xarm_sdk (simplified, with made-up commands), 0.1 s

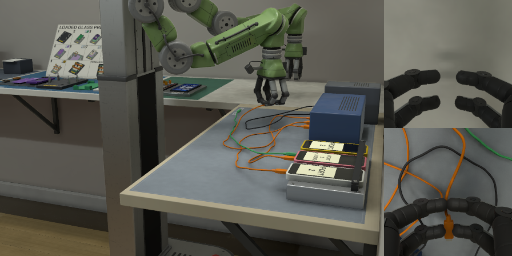R 381 -21 916, 0 0 -100, -73 68 0, 0, tips 19 -7 130, 18 6 131, -18 12 130, -18 -11 130. L 364 442 919, 0 0 -100, -1 100 0, 18, tips 18 16 130, 18 -17 130, -18 -17 130, -18 17 130. Base. Camera 714 -1482 1251, -37 89 -26, 93 38 -2
right.set_servo_cartesian([380.8, -21.1, 915.7, 179.8, 0.2, -132.8])
right.set_gripper_position(0)
right.move_thumb(18.5, -7.1, 130.5)
right.move_index(18.4, 6.2, 130.6)
right.move_middle(-18.4, 12.4, 129.9)
right.move_ring(-18.4, -11.1, 129.7)
left.set_servo_cartesian([364.4, 441.5, 919.3, -179.8, -0.1, -179.7])
left.set_gripper_position(118)
left.move_thumb(18.1, 16.5, 130.3)
left.move_index(18.4, -17.0, 130.2)
left.move_middle(-18.4, -17.1, 130.4)
left.move_ring(-18.4, 16.9, 130.5)
base.move(0.0, 0.0, 0.0)

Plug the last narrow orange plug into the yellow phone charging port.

right.set_servo_cartesian([390.0, -74.8, 913.5, 180.1, -0.3, -140.7])
right.move_thumb(18.5, 8.0, 119.0)
right.move_index(18.4, -16.6, 113.1)
right.move_middle(-18.4, -9.6, 114.7)
right.move_ring(-18.4, 10.2, 114.7)
left.set_servo_cartesian([364.8, 441.1, 919.3, -179.9, -0.1, -179.7])
left.set_gripper_position(117)
left.move_thumb(18.1, 16.4, 130.3)
left.move_index(18.4, -16.8, 130.1)
left.move_middle(-18.4, -17.4, 130.4)
left.move_ring(-18.4, 17.2, 130.5)
base.move(0.2, 0.0, 0.0)
